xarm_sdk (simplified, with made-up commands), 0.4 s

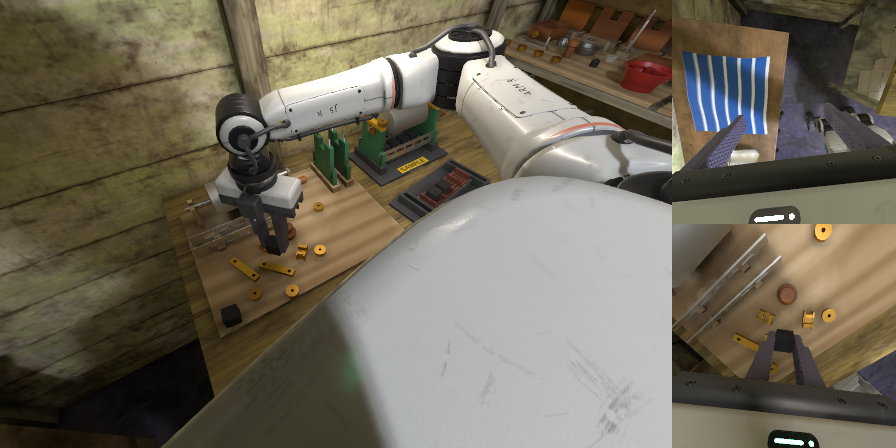R 440 -206 78, 0 0 -100, -88 -48 0, 28. L 466 398 295, 0 0 -100, 0 -100 0, 128. Base. Head -46 50. Camera 123 -55 530, 45 -46 -77, -72 -70 0
right.set_servo_cartesian([440.3, -205.9, 77.9, -179.8, 0.1, -61.3])
right.set_gripper_position(185)
left.set_servo_cartesian([465.7, 397.7, 294.7, 179.9, 0.0, 0.0])
left.set_gripper_position(850)
base.move(0.0, 0.0, 0.0)
head.move(-45.9, 50.1)

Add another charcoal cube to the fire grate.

right.set_servo_cartesian([410.2, -301.8, 86.9, -180.1, 0.0, -68.2])
right.set_gripper_position(159)
left.set_servo_cartesian([465.7, 397.6, 294.7, 180.0, 0.0, 0.0])
